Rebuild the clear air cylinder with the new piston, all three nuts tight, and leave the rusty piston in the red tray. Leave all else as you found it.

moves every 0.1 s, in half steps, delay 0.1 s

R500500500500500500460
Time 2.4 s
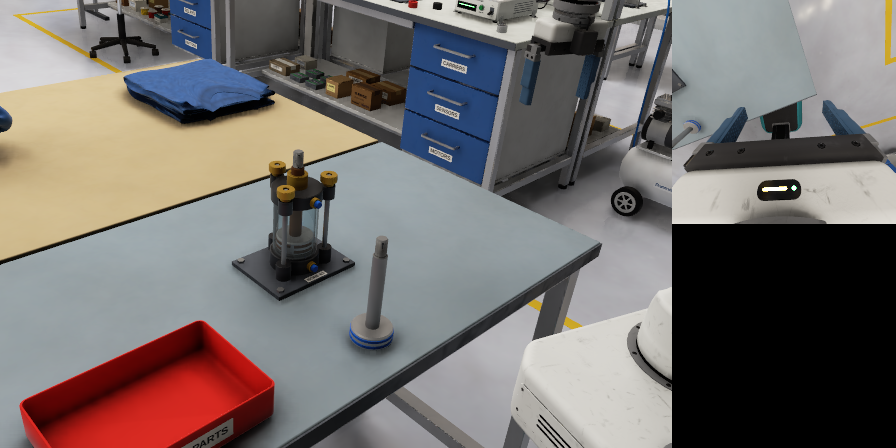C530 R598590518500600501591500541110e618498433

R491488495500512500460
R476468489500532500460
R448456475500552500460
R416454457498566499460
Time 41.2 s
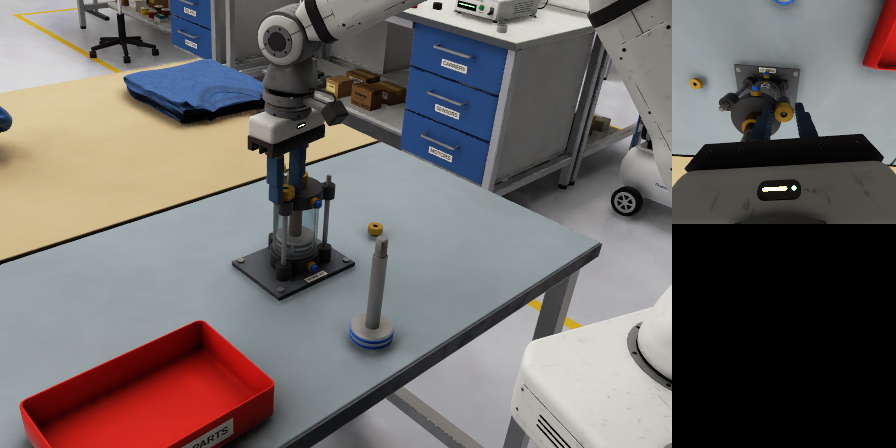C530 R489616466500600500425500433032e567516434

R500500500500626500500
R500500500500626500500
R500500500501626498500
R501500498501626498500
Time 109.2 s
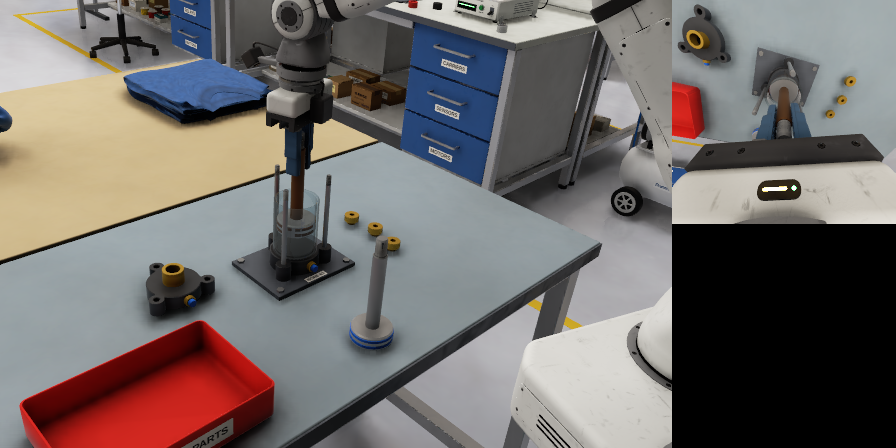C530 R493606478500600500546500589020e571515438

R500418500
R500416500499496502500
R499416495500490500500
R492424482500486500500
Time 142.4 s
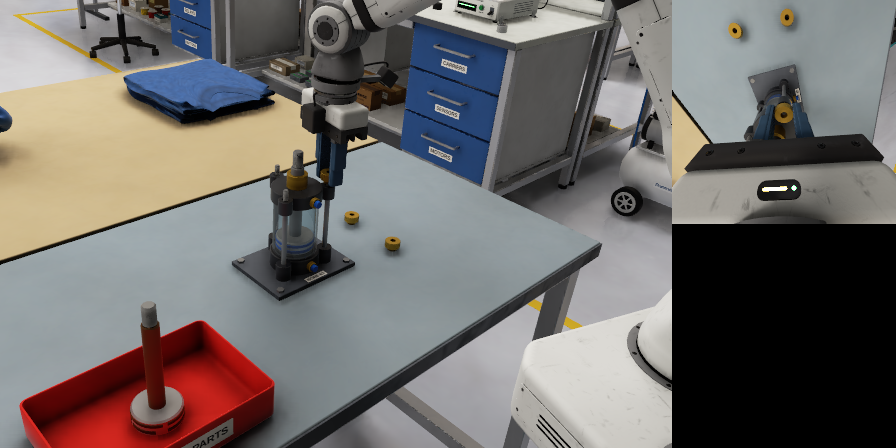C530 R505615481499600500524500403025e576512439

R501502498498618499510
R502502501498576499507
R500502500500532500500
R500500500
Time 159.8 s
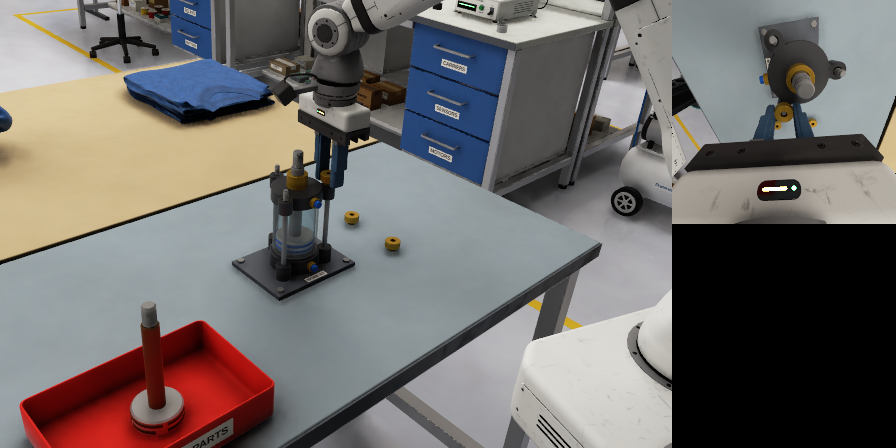C530 R505616481500600500454500589025e575512439

R497500501500626500500
R497500501500626500500
R499500502500626500500
R499500502500626500500
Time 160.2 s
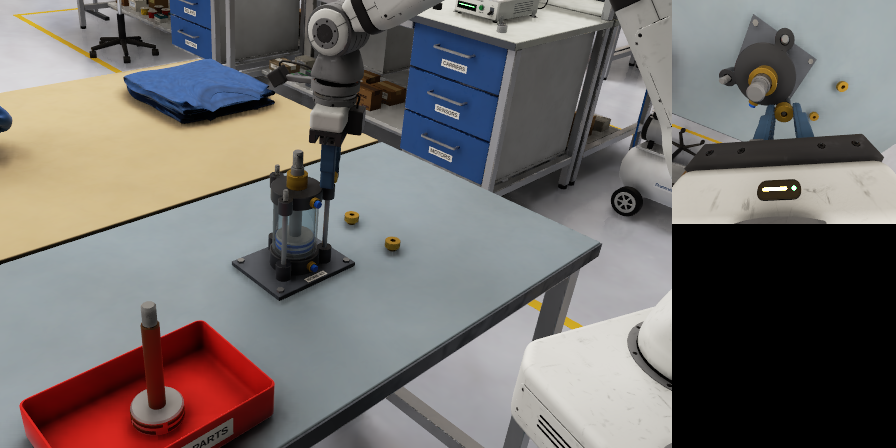C530 R505616481500600500541500591025e575512439

R499500502500626500500
R499500502500626500500
R499500502500626500500
R499500502501626498500
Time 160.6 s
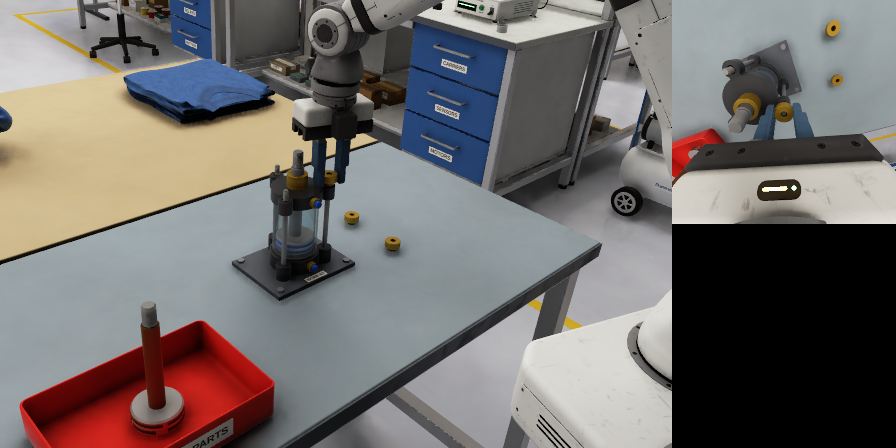C530 R505616480500600500597501525025e575512439

R501500503501626498500
R501500503500626500500
R501500503500626500500
R501500503501626498500
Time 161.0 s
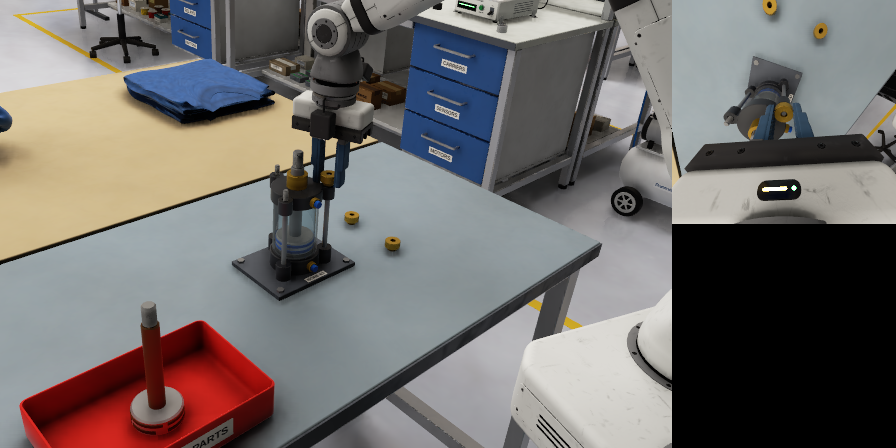C530 R505616481499600500580500439025e575513439

R501500503501626498500
R501500503501626498500
R502500501500628500500
R502500501500600500510
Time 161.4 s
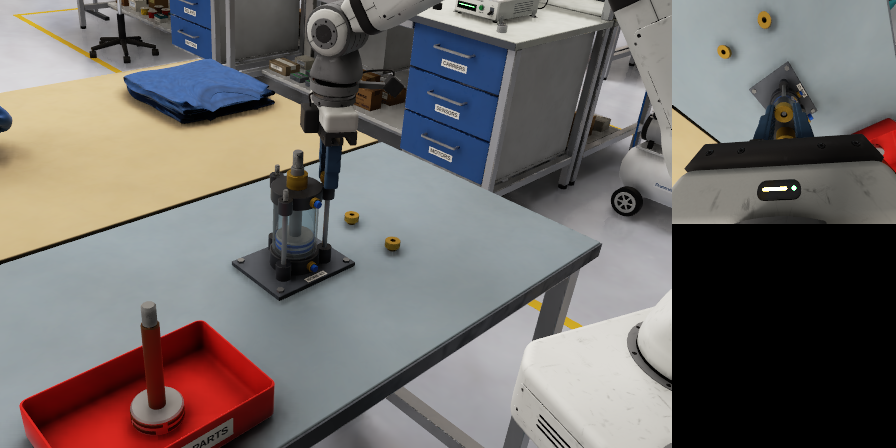C530 R505616481500600500502500400025e575513439

R502500501500552500508
hold
hold
hold
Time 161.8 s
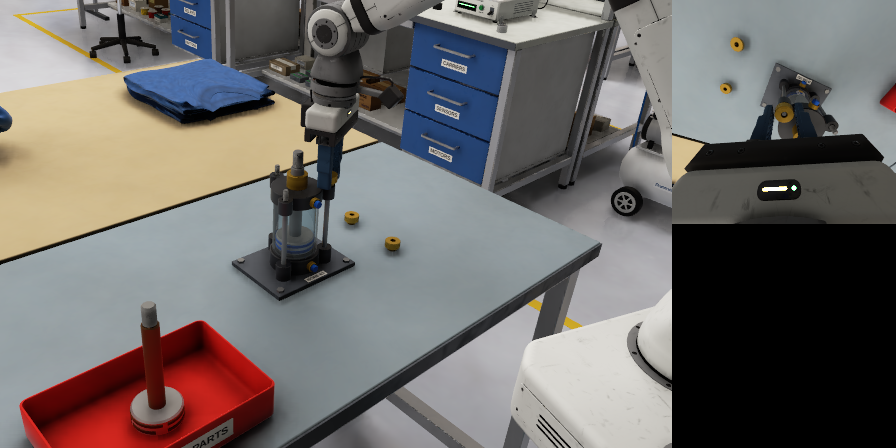C530 R505616481499600500468500405033e575513439

hold
R500498500500472500500
R500500500500426500500
R500500500500390500500
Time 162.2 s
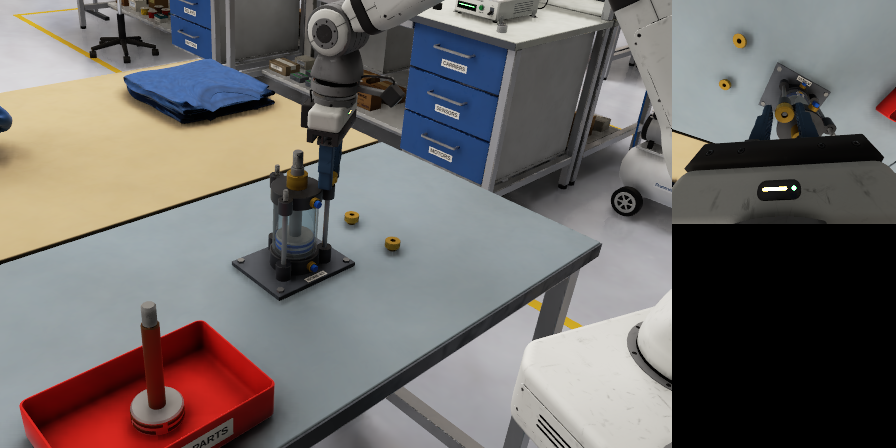C530 R505616481500600500491500400033e575513439

R500500500500376500500
R500498500500374500500
R500500500500374500500
R501500498500374500500
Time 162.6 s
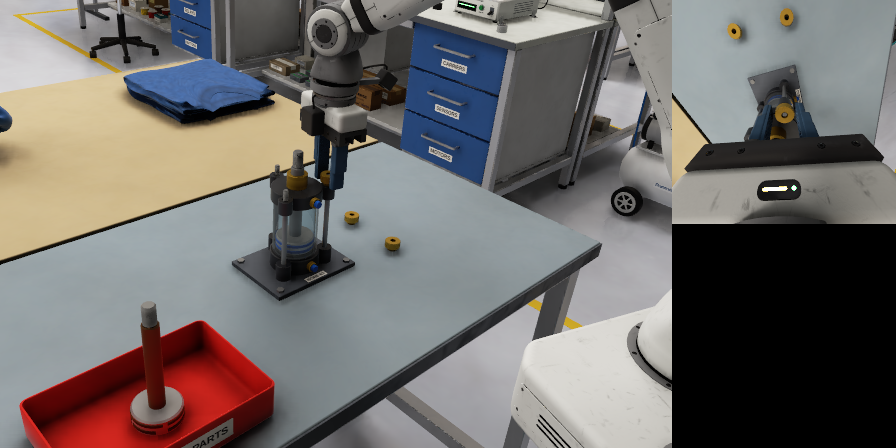C530 R505616481500600500572500430033e575513439

R501500498500374500500
R500498500500374500500
R500500500498374499500
R500500500498374499500
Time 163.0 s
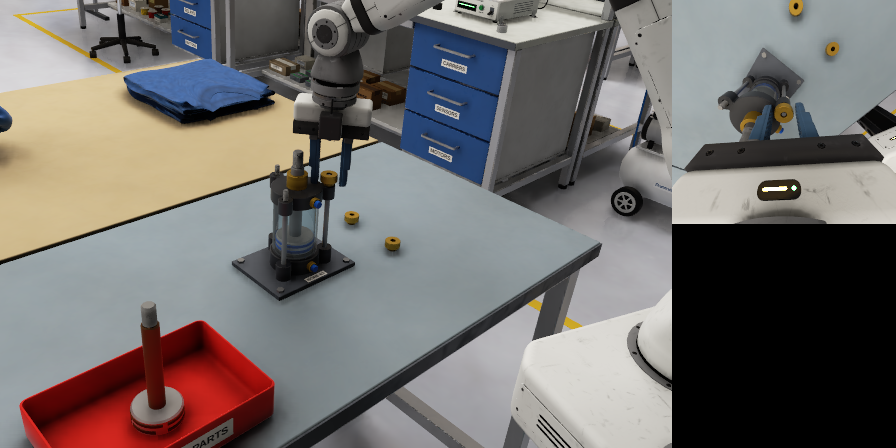C530 R505616481500600500599500513033e575513439

R500500500500374500500
R500498500500400500468
R500500500500448500500
R500500500
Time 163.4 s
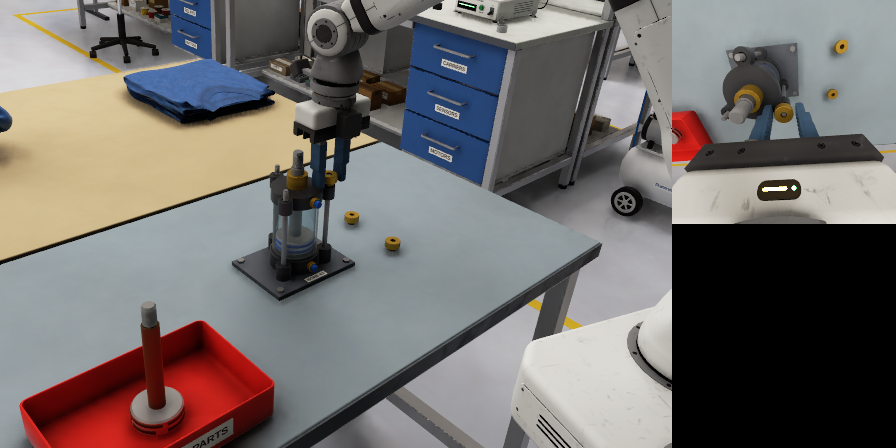C530 R505616481500600500569500572026e575513439

hold
hold
hold
R500500500500526500500
R500500500500574500500
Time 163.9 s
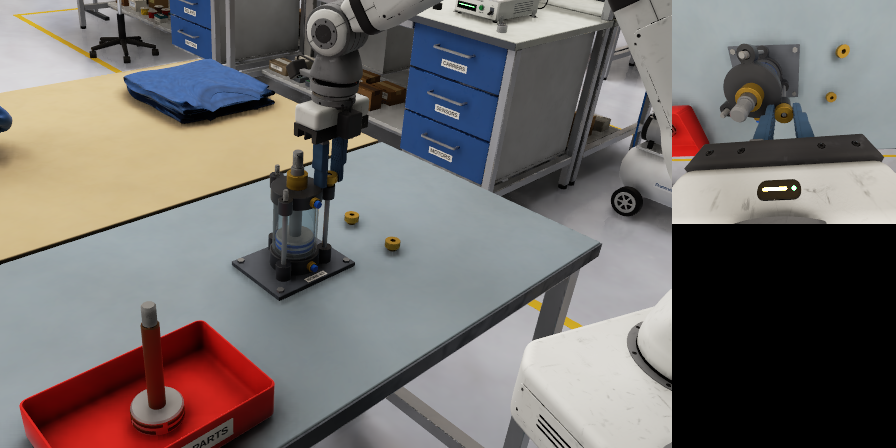C530 R505616481500600500573500568025e575513439

R500500500500612500500
R500500500500624500500
R500500500500626500500
R500500500500626500500
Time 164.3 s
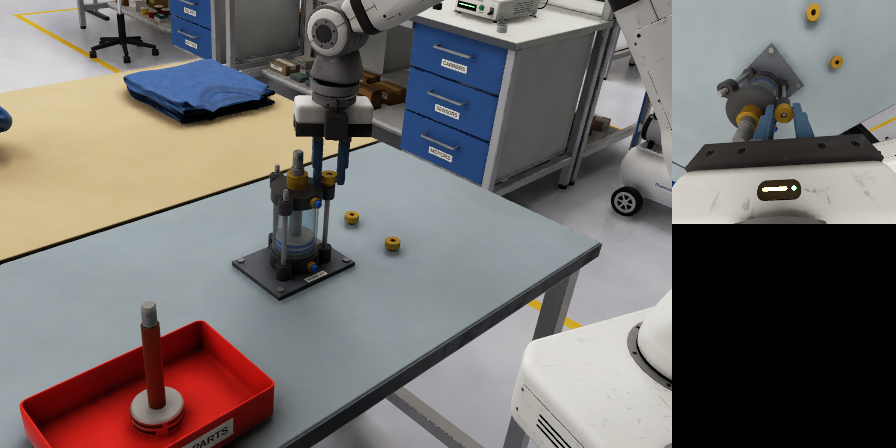C530 R505616481500600500600500491025e575513439

R500500500500626500500
R500500500500626500500
R500500500500626500500
R498500499501626498500
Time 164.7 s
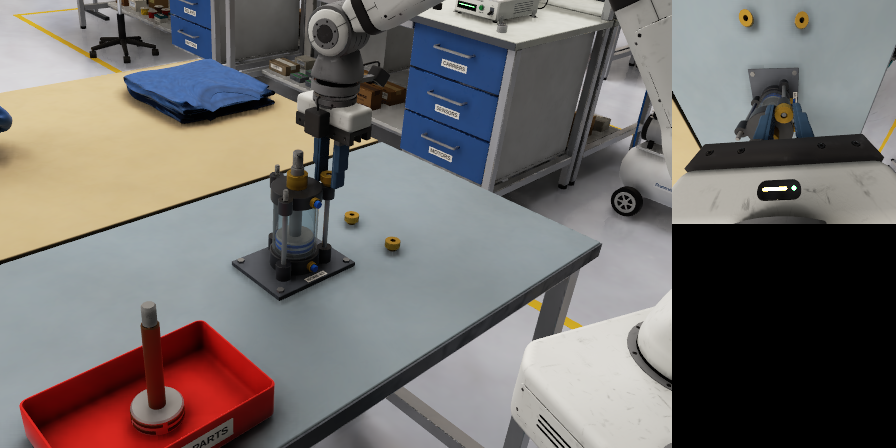C530 R505616481499600500555500416025e575513439

R498500499501626498500
R497500501500626500500
R497500501500600500500
R499500502500552500500
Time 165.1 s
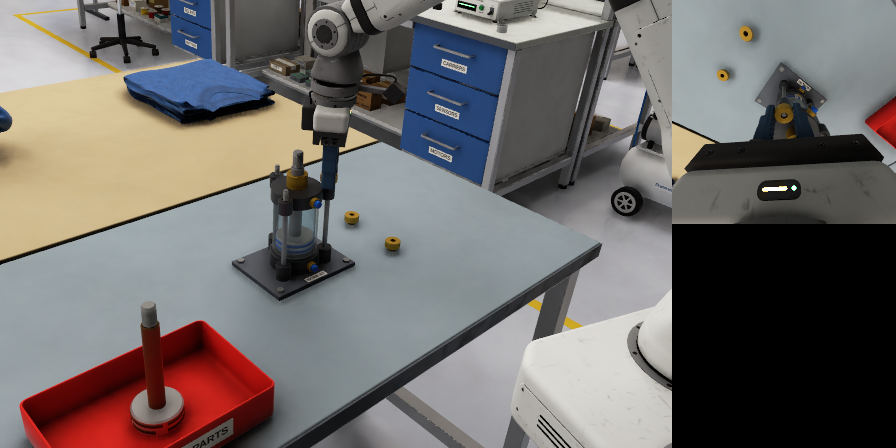C530 R505616481500600500475500403025e575513439

hold
hold
R499500502500500500510
hold
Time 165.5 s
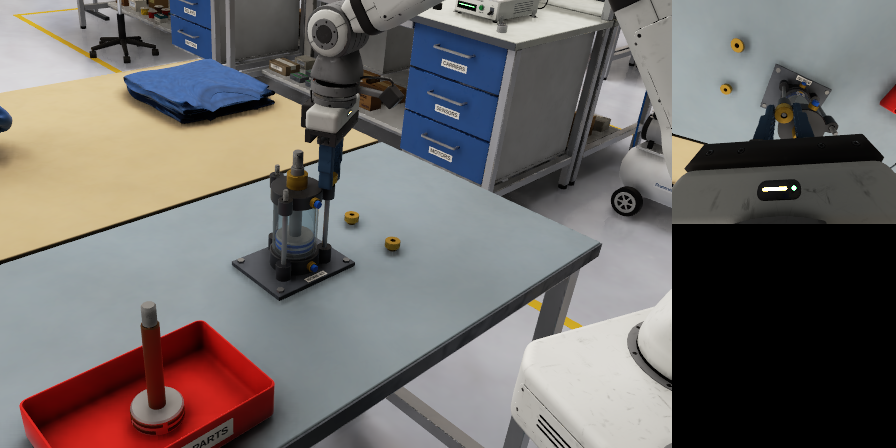C530 R505616481500600500468500405025e575513439

hold
hold
R500496500
R500476500500498500500
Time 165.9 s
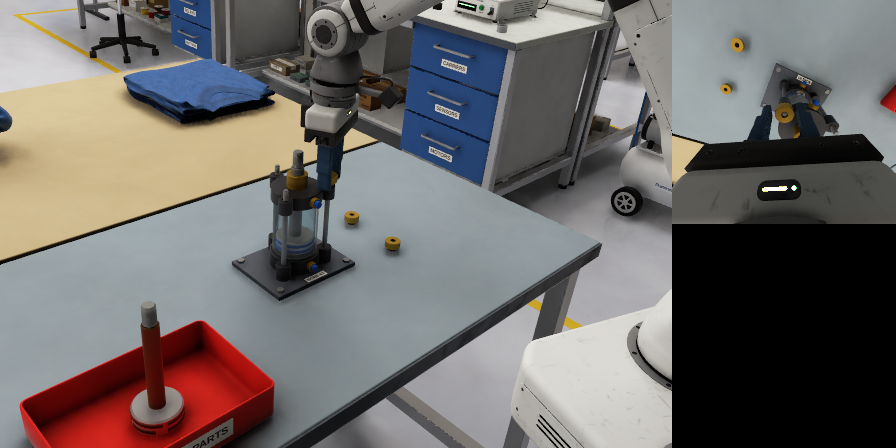C530 R505616481500600500468500405035e575513439

R503454502500492500503
R518446508500462500500
R537452516500428500500
R559472529500402500500
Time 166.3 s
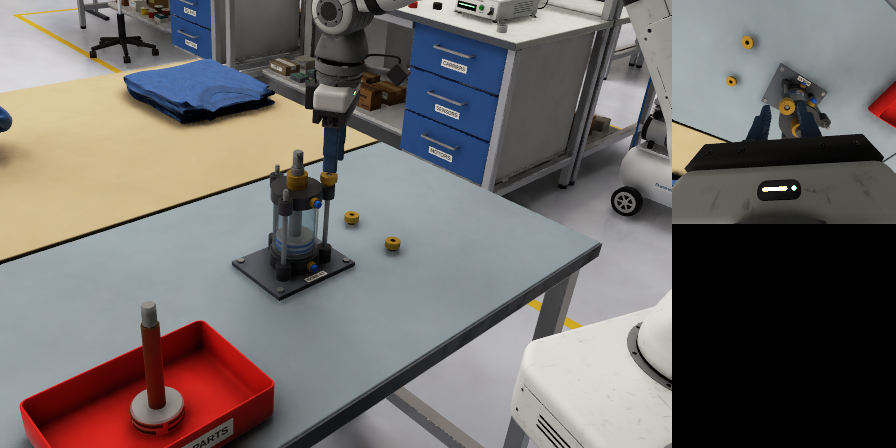C530 R509606483500600500494500400038e580509437

R574496535500388500500
R578524537500384500500
R572544534498382499500
R562562528498382499500
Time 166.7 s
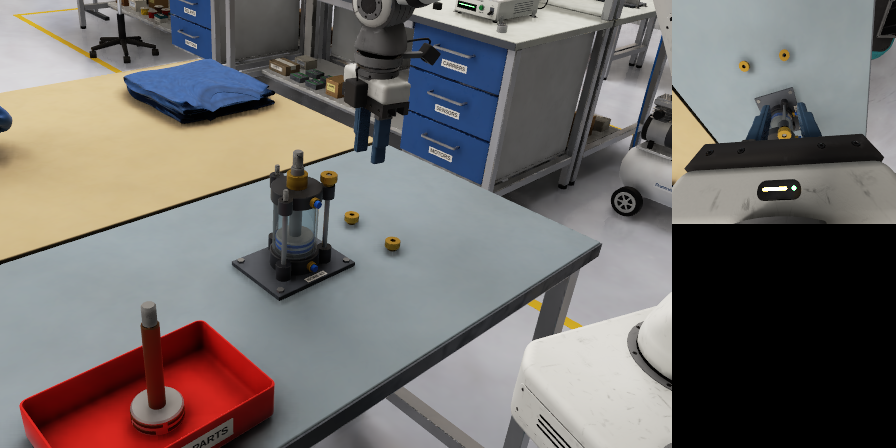C530 R524610490500600500568500427038e588507439

R551574524500382500500
R540582518500382500500
R531588515500382500500
R522590510500382500500
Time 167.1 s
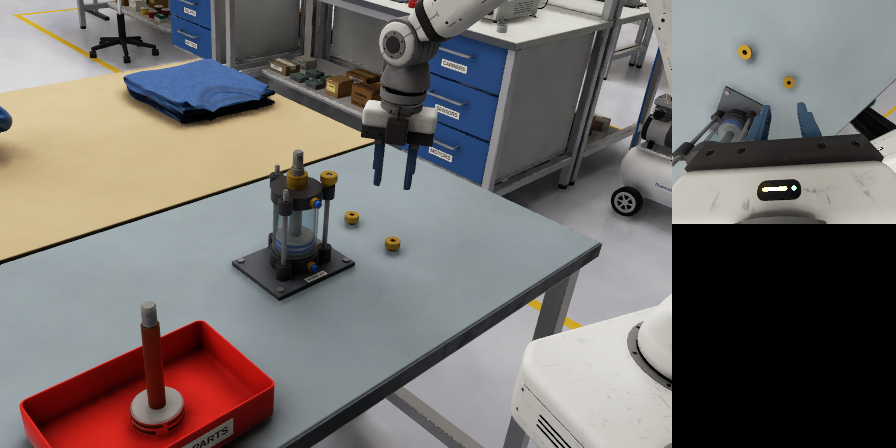C530 R533629495500600500599500512038e586509445

R515590506500384500500
R508582502500400500500
R503566502500422500500
R502538501502454501500
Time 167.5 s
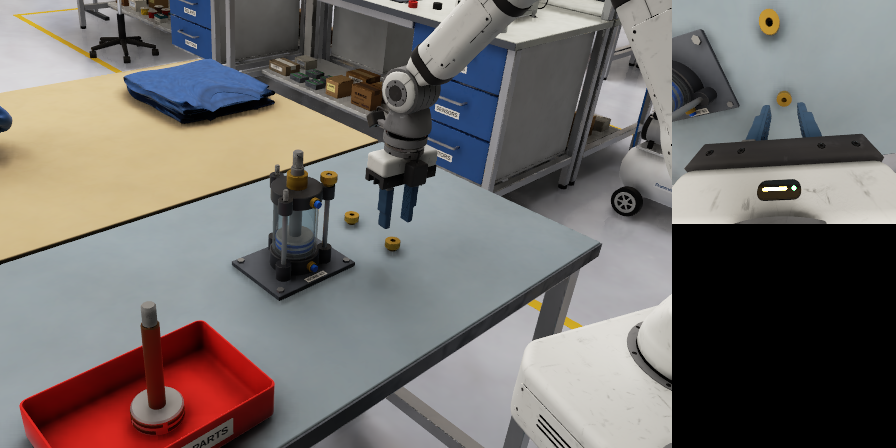C530 R535645495500600500571500570038e580516452

hold
hold
hold
R498516499
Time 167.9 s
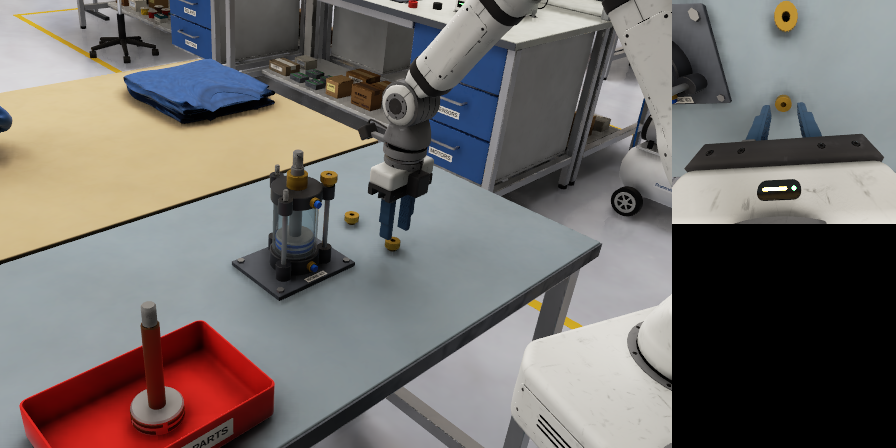C530 R535645495500600500569500572038e579516453

R498532499
R498534499
R500526500
R500516500
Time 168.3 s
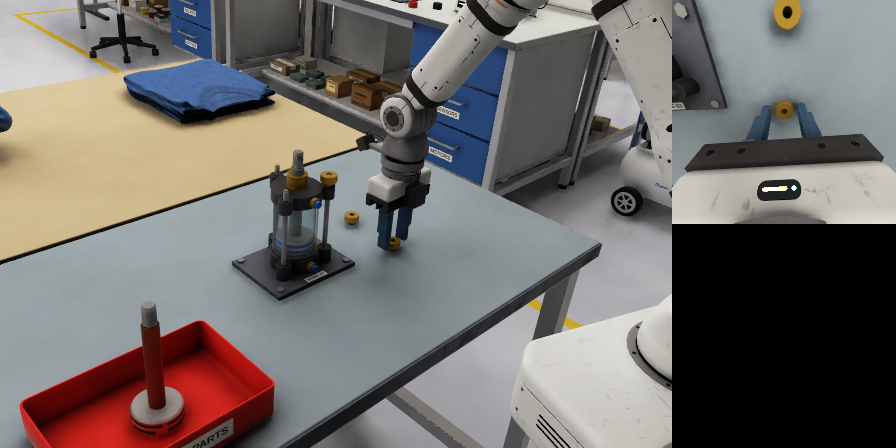C530 R534651495500600500569500572038e576519455

R500510500
R500504500
hold
R500500500500500500462
hold
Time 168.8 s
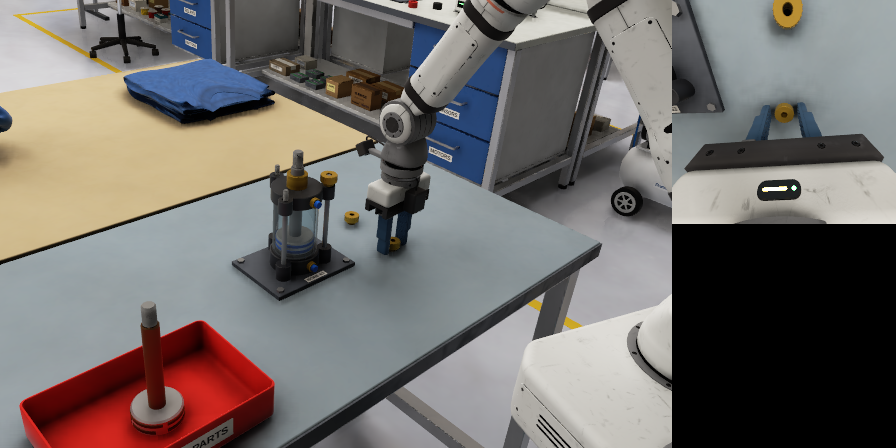C530 R534652495500600500569500572038e576520456

hold
hold
hold
hold
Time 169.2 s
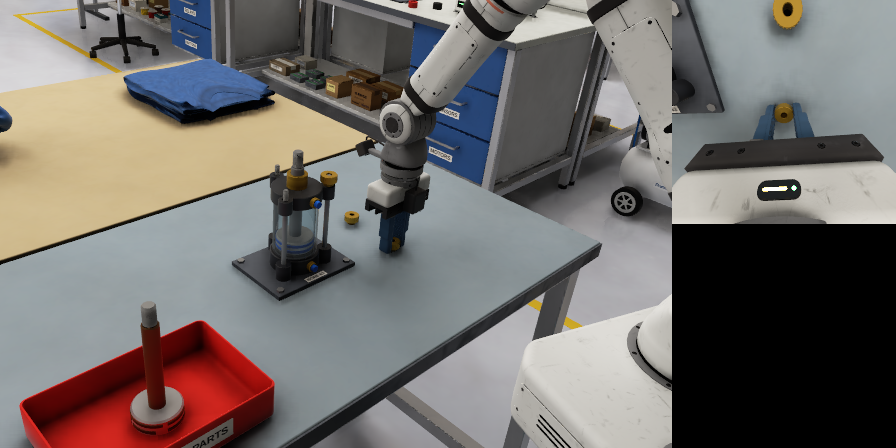C530 R534653495500600500569500572024e576520456

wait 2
R500472500500494500500
R498442499500482500500
R494406494500448500500
R485384489498412499500
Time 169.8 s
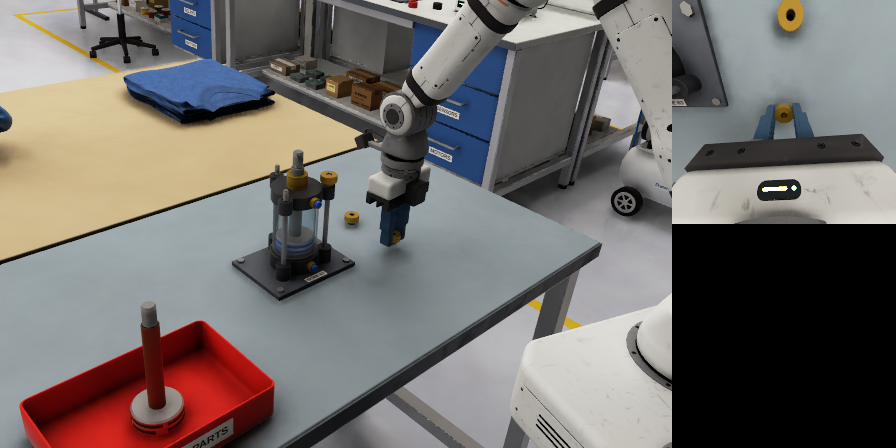C530 R534645495500600500562500578024e580515451

R471374481498390499500
R460376473500382500500
R448382466500380500500
R440388464500380500500
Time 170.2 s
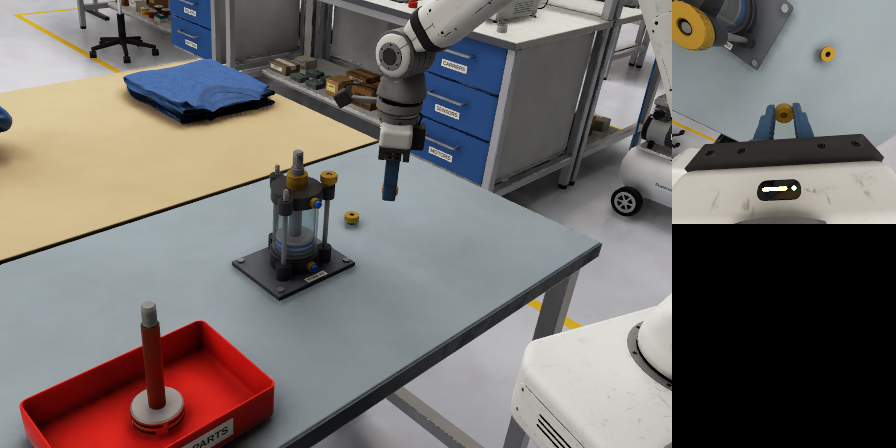C530 R528619491500600501489499599024e587507440

R430396458498380499500
R422406451498380499500
R411422442499380502500
R406440439499380502500
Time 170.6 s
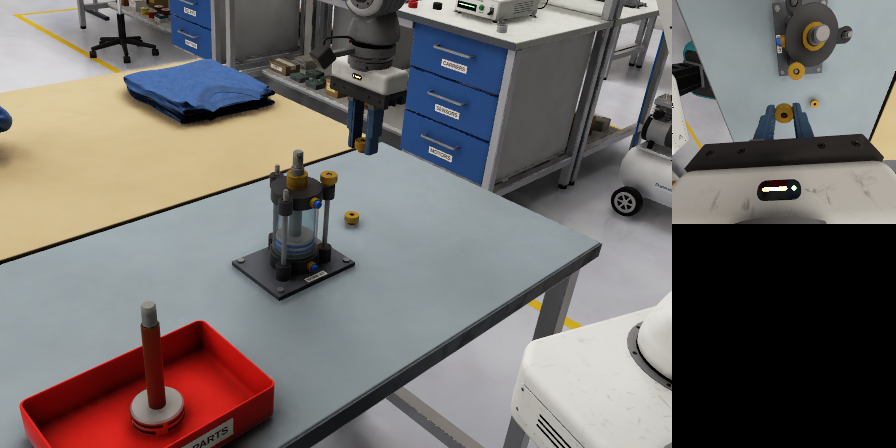C530 R513598481500600500417500556024e585506434

R406472442499380502500
R417506448500380500500
R434548458499380502500
R452576468499382502500
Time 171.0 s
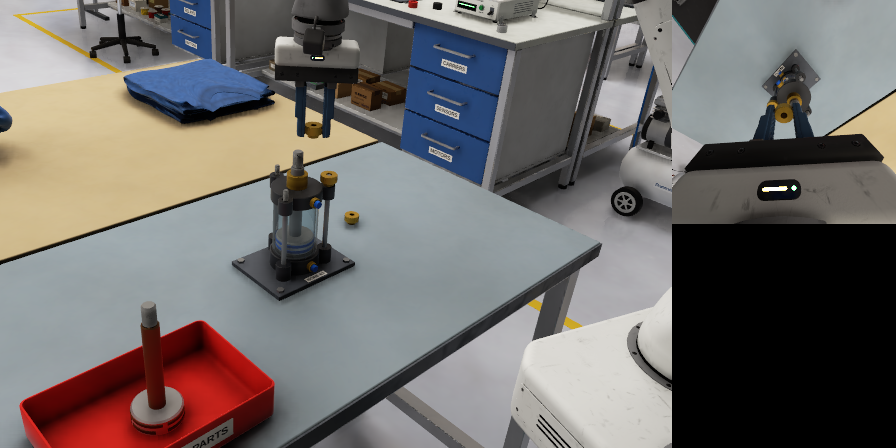C530 R493597469500600500407500464024e574511432

R473582482499398502500
R488570493500422500500
R498540499500456500500
R500514500500482500500
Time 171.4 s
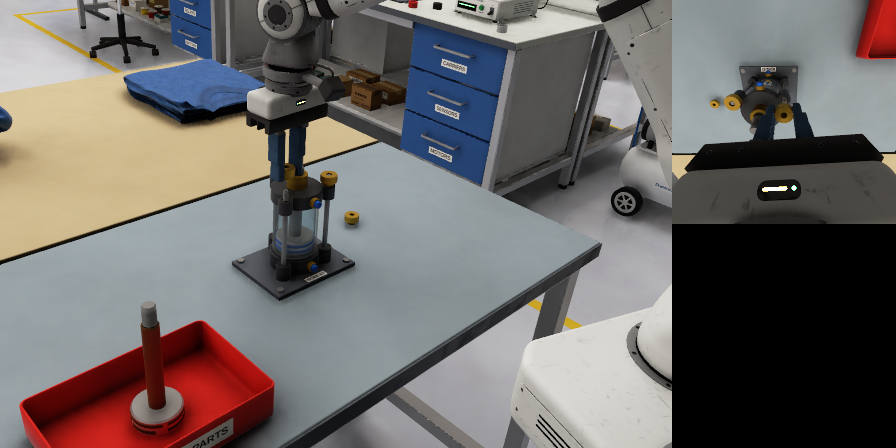C530 R489610466500600500440500420024e568515433

hold
hold
R502508497
R503518495
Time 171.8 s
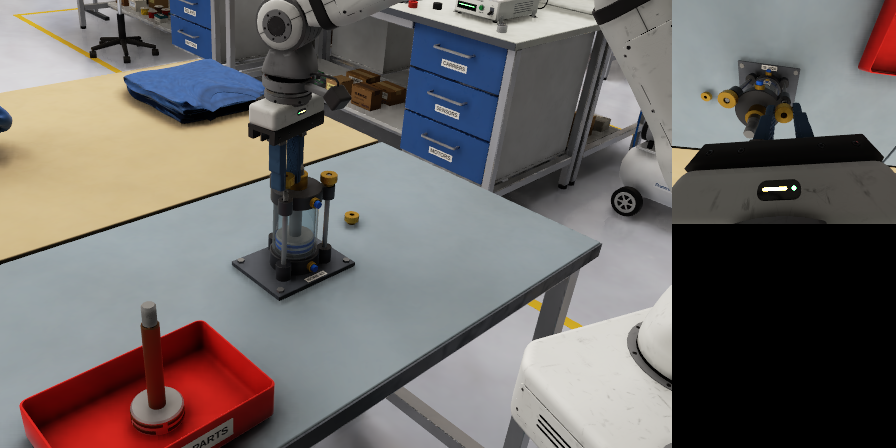C530 R489611467500600500443500418024e568515433

R502522497
R500518500
R500510500
hold
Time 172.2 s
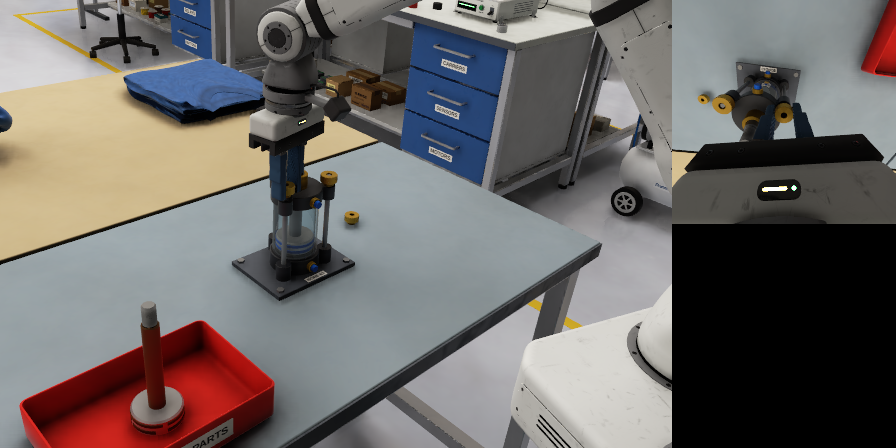C530 R489615466500600500442500418024e567516434

R501502498
hold
R501502498499508502500
R501502498500550500500
R500502500500596500500
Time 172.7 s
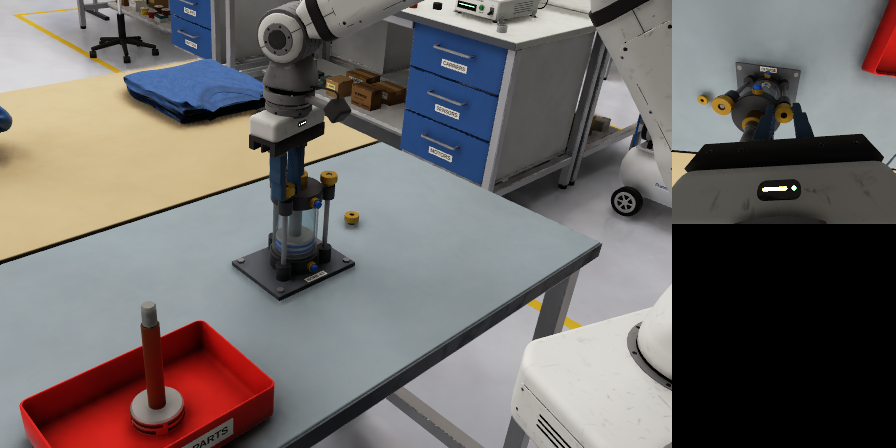C530 R489615466500600500432500426024e567516434

R498502499500622500500
R498502499500628500500
R498502499500628500500
R498502499500626500500
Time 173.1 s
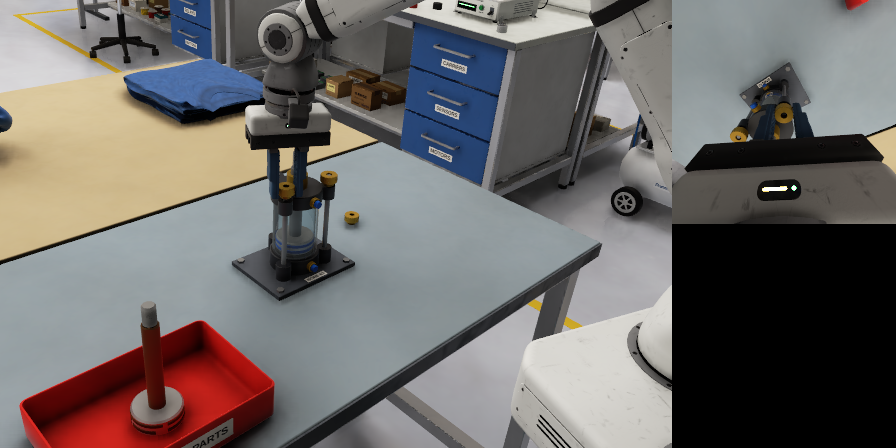C530 R489615466500600500400500494024e567516434

R498502499500626500500
R498502499500628500500
R498502499500628500500
R499502502500628500500
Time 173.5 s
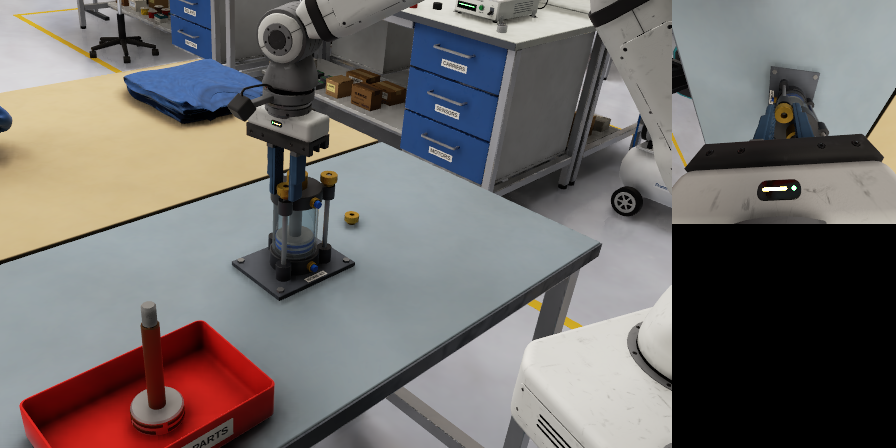C530 R489615466499600500433500574024e567516434

R499502502500628500500
R499502502500626500500
R499502502500626500500
R499502502500628500500
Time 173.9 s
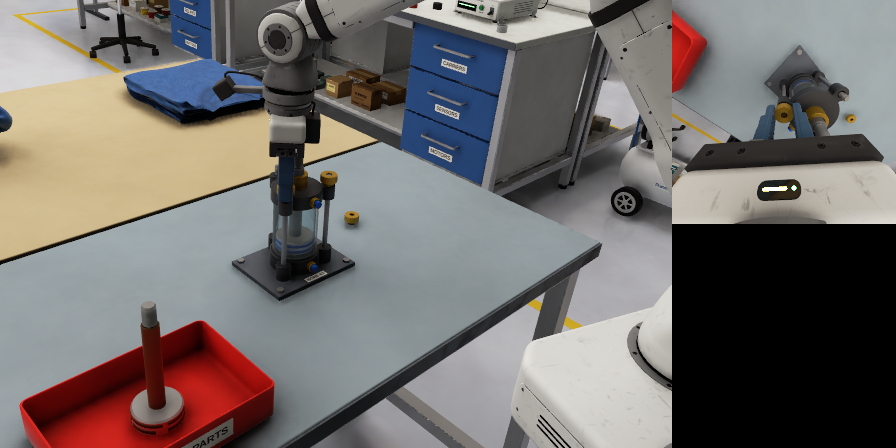C530 R489615466499600500516500599024e567516434

R500502500500628500500
R500502500500628500500
R500502500500626500500
R500502500498626499500
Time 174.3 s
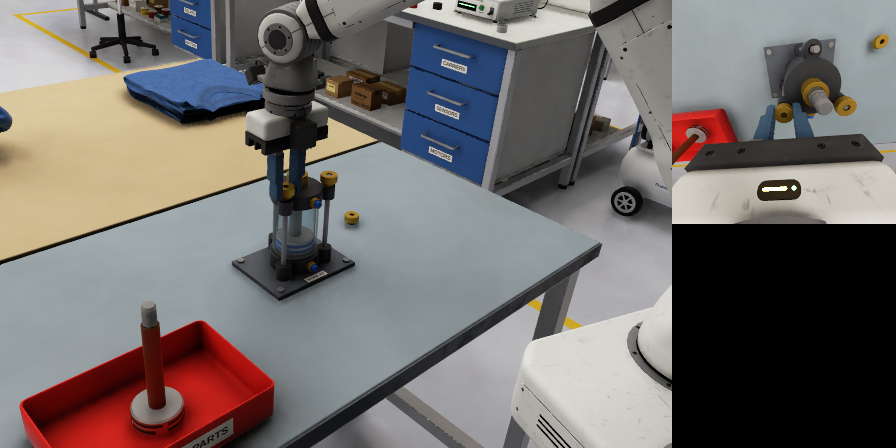C530 R489615466499600500588500548024e567516434

R500502500498628499500
R500502500500628500500
R500502500500628500500
R500502500500628500500
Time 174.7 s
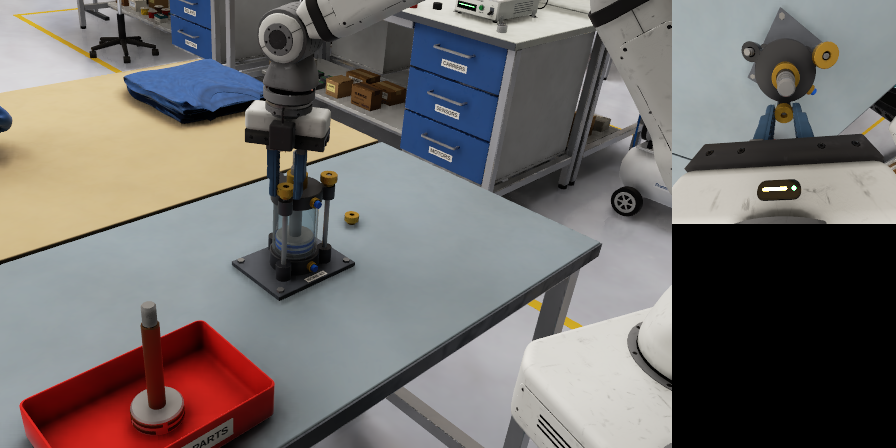C530 R489615466499600500592501462024e567516434

R500502500500628500500
R501502498500626500500
R501502498500626500500
R501502498498618499510
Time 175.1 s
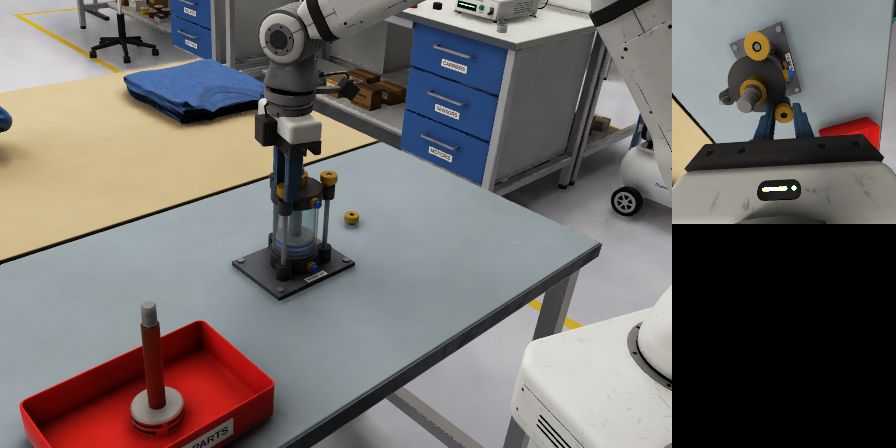C530 R489615466499600500527500404024e567516434

R500502500498578499508
hold
R500502500500506500500
R500500500500492500500
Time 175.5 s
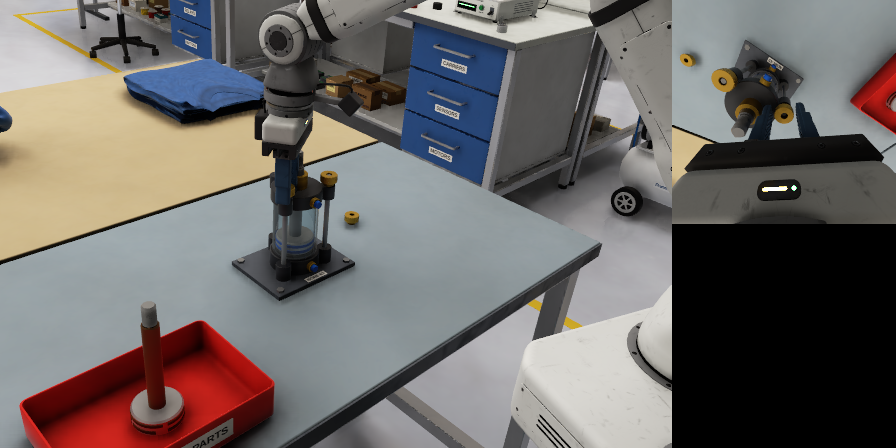C530 R490616466500600500482500402032e567516434

R500498500500450500500
R498496499500404500500
R498496499500380500500
R500498500500374500500
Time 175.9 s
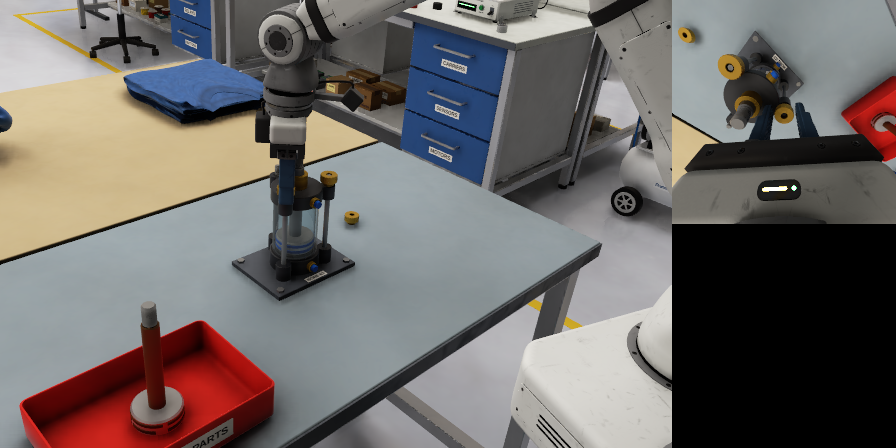C530 R489615466500600500526500403032e567516434

R500500500500374500500
R500500500500374500500
R500500500499374502500
R500500500499374502500
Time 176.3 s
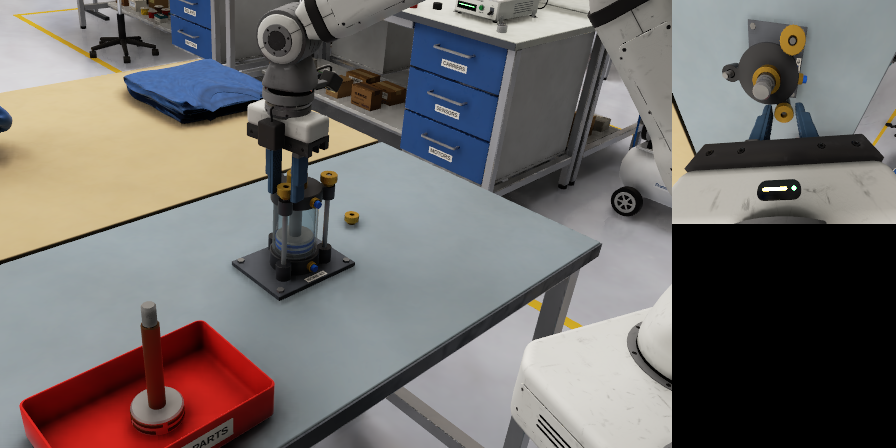C530 R489615466500600500592500460032e567516434

R500500500500374500500
R500500500500374500500
R500500500500374500500
R502498501500374500500
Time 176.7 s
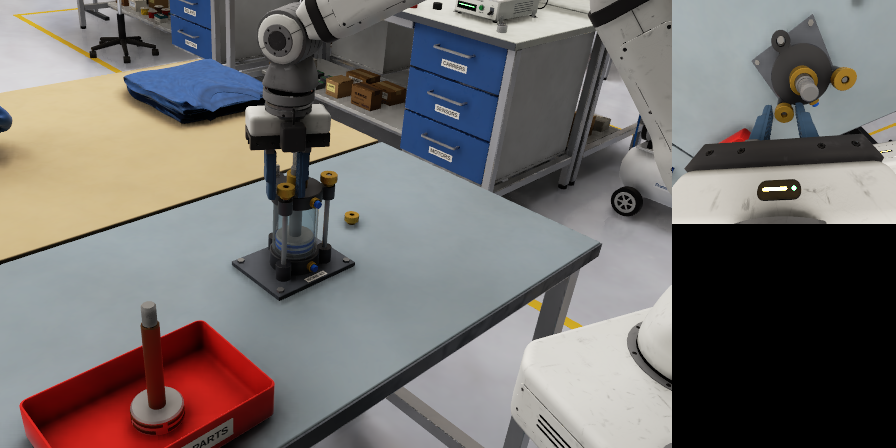C530 R489615466499600500588501547032e567516434

R500498500500374500500
R500500500500374500500
R500500500500374500500
R500500500500374500500
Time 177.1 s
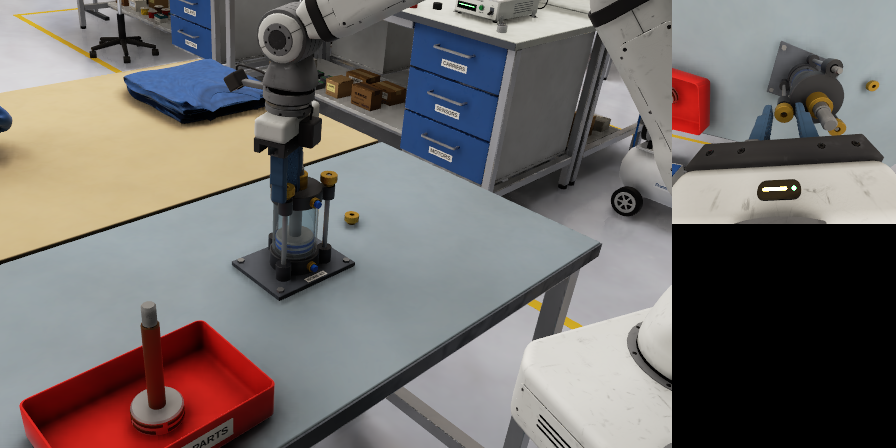C530 R489615466500600500518500598032e567516434

R501500498500374500500
R500500500500374500500
R500500500500374500500
R500500500500374500500
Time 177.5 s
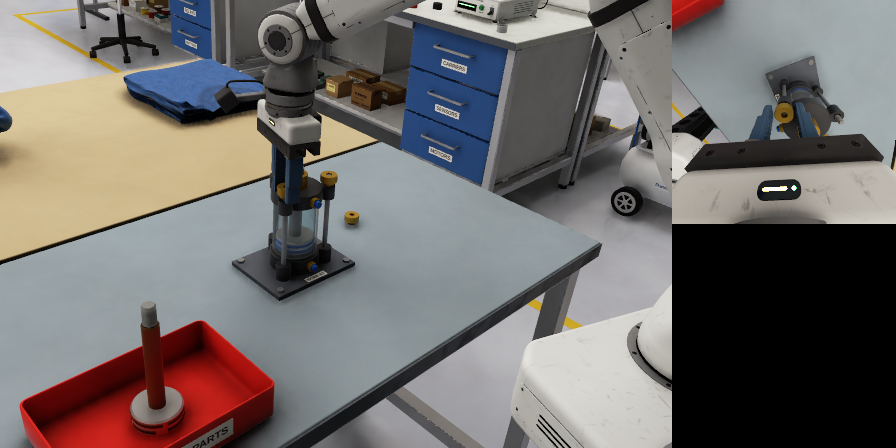C530 R489615466500600500434500575032e567516434

R500500500500374500500
R500498500500374500500
R500498500499374502500
R501500498499374502500
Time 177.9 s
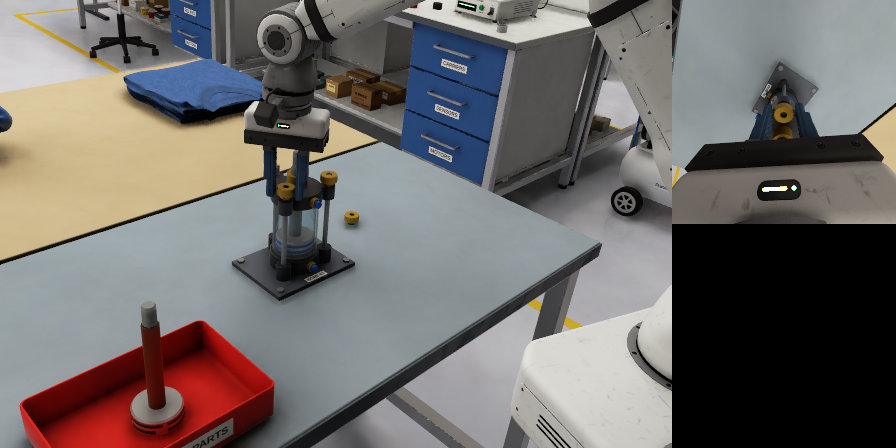C530 R489615466500600500401500484032e567516434

R500500500500374500500
R500500500500382500468
R500500500500424500500
R502500501500470500500
